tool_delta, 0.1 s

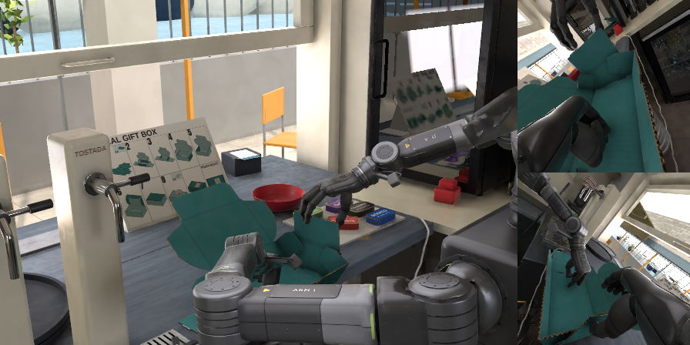R 144 575 1368, -37 93 -8, -90 -38 -20, 65, tips 14 7 125, 21 88 126, 4 88 125, -12 88 122, -28 90 109. L 20 713 1272, 6 98 19, -32 20 -93, 0, tips 21 -44 80, 17 -50 125, 6 -43 75, -10 -40 66, -22 -39 60. Base. Camera 729, -1 31 95, 100 2 0

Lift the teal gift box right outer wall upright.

R477459494499501499499t502500500i500499500m500501500r500500500l500500500 L502506516497501500500t501500500i500503499m500500500r500500499l500500500 B500500500
